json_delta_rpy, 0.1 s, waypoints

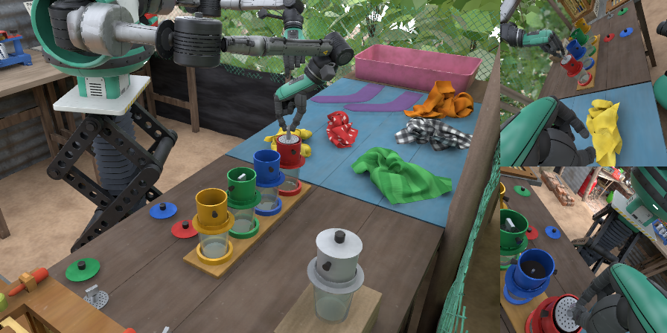R 505 -175 200, 0 0 -100, -99 12 0, 0, tips 15 38 124, 16 56 125, 6 45 63, -11 43 56, -22 42 51. L 507 196 221, 0 0 -100, 0 100 0, 5, tips 15 -32 124, 15 -61 125, 6 -44 74, -10 -40 66, -21 -39 60. Base. Camera 470 -1146 649, -6 86 -51, 100 6 -1

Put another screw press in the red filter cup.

{"right": {"position": {"x": 0.2, "y": 0.0, "z": -11.5}, "rotation": {"roll": 0.0, "pitch": 0.0, "yaw": -0.1}, "thumb": {"thumb_x": 1.0, "thumb_y": 11.4, "thumb_z": -3.6}, "index": {"index_x": 2.0, "index_y": -11.8, "index_z": -4.2}, "middle": {"middle_x": 0.0, "middle_y": 0.1, "middle_z": 0.1}, "ring": {"ring_x": 0.3, "ring_y": -0.2, "ring_z": 0.0}, "little": {"little_x": 1.1, "little_y": -1.7, "little_z": 0.8}}, "left": {"position": {"x": 0.1, "y": 0.4, "z": -0.1}, "rotation": {"roll": 0.0, "pitch": 0.0, "yaw": -0.3}, "thumb": {"thumb_x": 0.2, "thumb_y": -0.1, "thumb_z": 0.0}, "index": {"index_x": -0.3, "index_y": -0.7, "index_z": -0.1}, "middle": {"middle_x": -0.1, "middle_y": 0.0, "middle_z": 0.1}, "ring": {"ring_x": 0.0, "ring_y": 0.1, "ring_z": 0.0}, "little": {"little_x": 0.4, "little_y": 0.2, "little_z": 0.2}}, "base": {"forward": -0.2, "left": 0.2, "turn_left": 0.0}}
